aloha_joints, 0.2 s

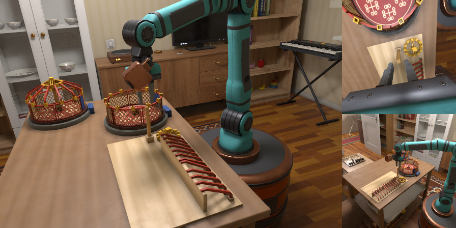R joints 19 -1 103 0 78 -67, 622 -177 174, -1 0 -100, -75 66 1, 30. Base. Camera 1317 313 489, -80 -45 -40, -47 88 -6
[0.324, -0.015, 1.802, 0.007, 1.354, -1.173, 0.27, 0.000, 0.000, 0.000]

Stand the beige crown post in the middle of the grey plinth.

[0.325, -0.014, 1.808, 0.008, 1.347, -1.174, 0.27, 0.000, 0.000, 0.000]
